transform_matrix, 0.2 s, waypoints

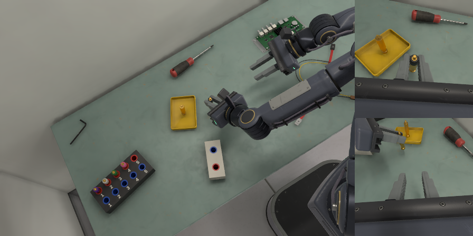R 538 112 107, 23 80 -55, 96 -27 0, 30. L 547 282 74, 80 14 -58, 17 -99 -1, 15. Camera 157 481 966, 41 -8 -91, -50 -86 -15
right matrix: 0.148 0.962 0.228 0.538 0.532 -0.272 0.802 0.112 0.834 0.003 -0.552 0.107; gripper: 0.030
left matrix: 0.568 0.171 0.805 0.547 0.091 -0.985 0.144 0.282 0.818 -0.008 -0.576 0.074; gripper: 0.015

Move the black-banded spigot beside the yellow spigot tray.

right matrix: 0.148 0.962 0.228 0.538 0.533 -0.272 0.802 0.112 0.833 0.003 -0.553 0.107
left matrix: 0.571 0.149 0.807 0.548 0.080 -0.989 0.126 0.274 0.817 -0.007 -0.576 0.057; gripper: 0.000
